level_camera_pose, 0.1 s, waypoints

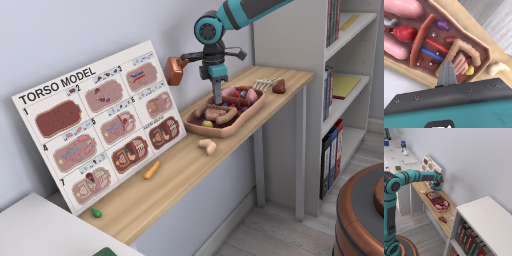R 21 467 1051, -1 100 0, 22 0 -97, 0. Camera 1292, -6 47 88, 99 13 0
R505617513499600500522500403000

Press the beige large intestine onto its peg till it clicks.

R505620513499600500522500403000
